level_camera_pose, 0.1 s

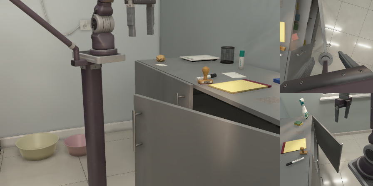R 5 68 1083, 2 100 -2, -67 0 -74, 85. Camera 1168, 0 26 97, 100 1 0
R501517521502600498433500426085

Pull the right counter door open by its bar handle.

R497528518507600497455500411074
